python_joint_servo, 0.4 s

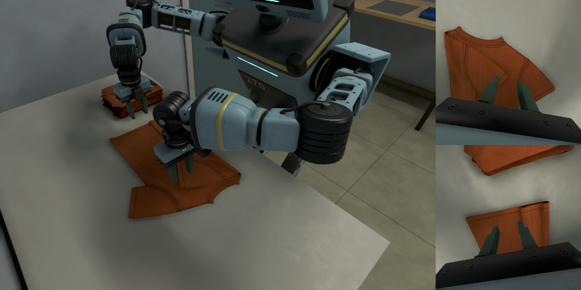R joints 140 52 -109 111 -81 82 -33, 486 -257 884, -1 0 -100, -100 0 1, 39. L joints 133 22 -101 90 100 -83 -23, 538 81 887, 0 -1 -100, 100 0 0, 40. Torso joints 338. Base. Camera 787 518 1443, -48 -56 -67, -76 66 0
right.servo_j([2.440, 0.903, -1.901, 1.938, -1.412, 1.432, -0.583])
right.gripper.move(0.039)
left.servo_j([2.315, 0.391, -1.754, 1.579, 1.750, -1.454, -0.407])
left.gripper.move(0.040)
torso.move(0.338)
base.move(0.000, 0.000, 0.000)

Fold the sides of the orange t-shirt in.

right.servo_j([2.369, 0.803, -1.892, 1.723, -1.420, 1.408, -0.695])
right.gripper.move(0.042)
left.servo_j([2.242, 0.225, -1.749, 1.184, 1.733, -1.463, -0.627])
